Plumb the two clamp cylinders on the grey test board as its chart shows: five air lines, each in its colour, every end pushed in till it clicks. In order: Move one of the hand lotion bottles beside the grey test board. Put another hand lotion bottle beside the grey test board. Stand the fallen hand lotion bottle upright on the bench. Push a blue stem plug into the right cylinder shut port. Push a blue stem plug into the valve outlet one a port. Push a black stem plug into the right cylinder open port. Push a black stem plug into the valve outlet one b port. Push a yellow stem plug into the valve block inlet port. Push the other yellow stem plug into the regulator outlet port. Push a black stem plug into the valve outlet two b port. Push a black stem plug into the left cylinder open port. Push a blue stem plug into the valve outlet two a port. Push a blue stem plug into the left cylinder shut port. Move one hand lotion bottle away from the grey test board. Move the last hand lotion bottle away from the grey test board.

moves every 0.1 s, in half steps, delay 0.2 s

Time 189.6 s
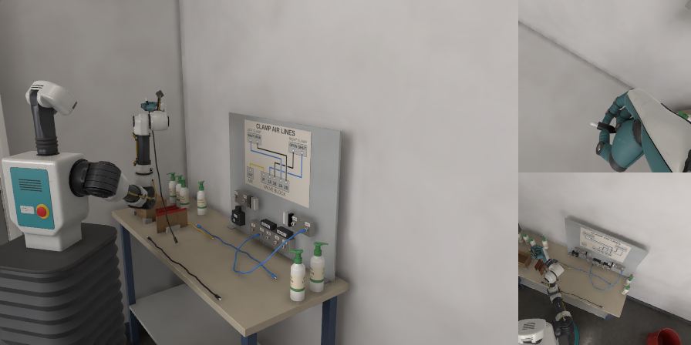C515 R375542707419482555556500583001t516535606i519557609m506545562r490543555l478542551e379629649

hold
hold
R496496496
hold
hold
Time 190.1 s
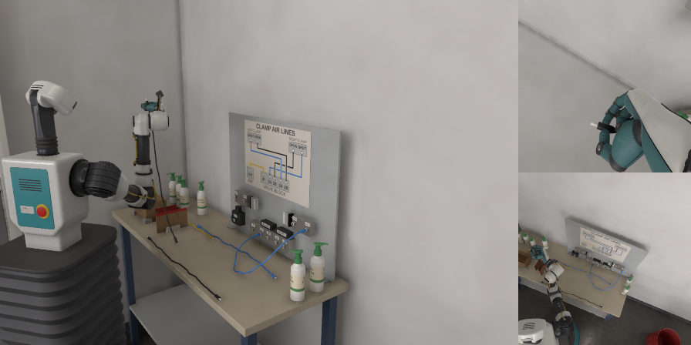C515 R375542707419482555556500583001t516535606i519557609m506545562r490543555l478542551e379629649

hold
hold
hold
hold
B501499494
B505498480
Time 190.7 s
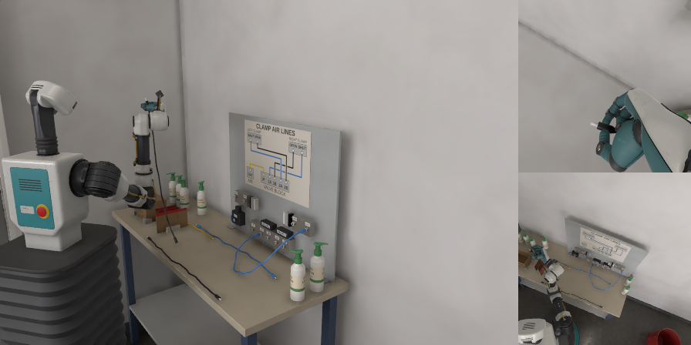C515 R375542706419482555556500583001t516535606i519557609m506545562r490543555l478542551e379629649

B509496463
B512494448
B514492437
B515492433
B515492434
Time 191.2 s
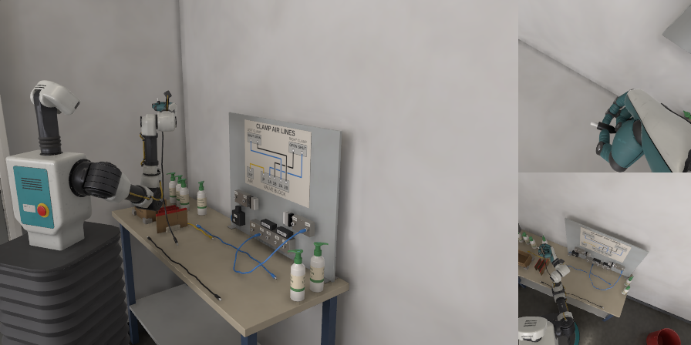C515 R396542702428482567568500573001t516535606i519557609m506545562r490543555l478542551e392629644

B514493441
B511494453
B507496470
B503499487
hold
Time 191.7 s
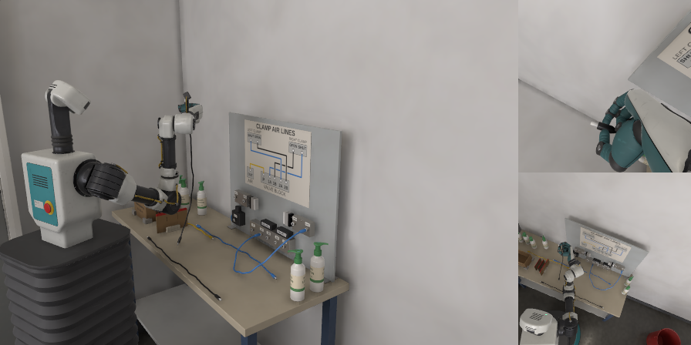C515 R423542691442482579580500559001t516535606i519557609m506545562r490543555l478542551e406629636

hold
hold
hold
hold
hold
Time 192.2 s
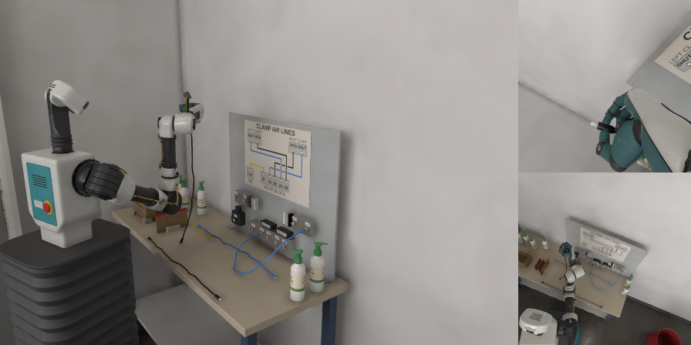C515 R422542691442482579581500559001t516535606i519557609m506545562r490543555l478542551e407629635

hold
hold
hold
hold
hold
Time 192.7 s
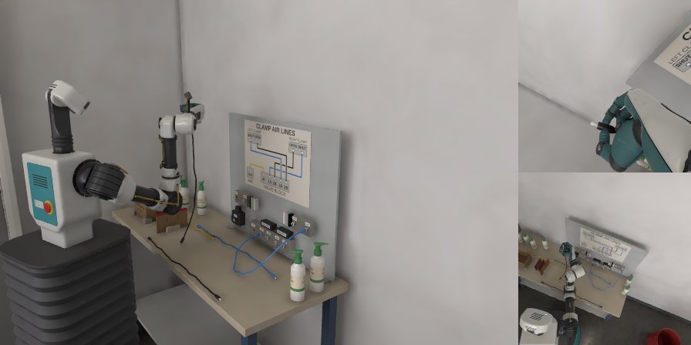C515 R422542691442482579581500559001t516535606i519557609m506545562r490543555l478542551e406629635

hold
hold
hold
hold
hold
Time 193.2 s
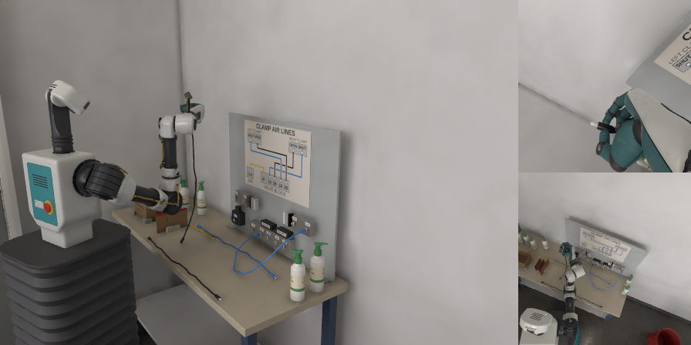C515 R422542691442482579581500559001t516535606i519557609m506545562r490543555l478542551e407629635

hold
hold
hold
hold
hold
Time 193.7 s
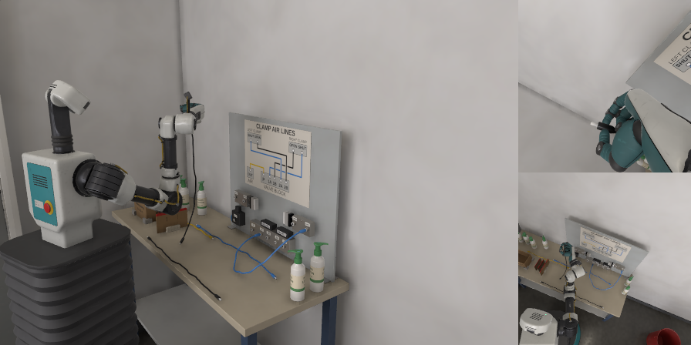C515 R422542691442482579581500559001t516535606i519557609m506545562r490543555l478542551e406629635

hold
R514498479
R535500457502502500500
R551504436t502508496
R554508426502502498500
R551516428498500498500
R545528438496498498500
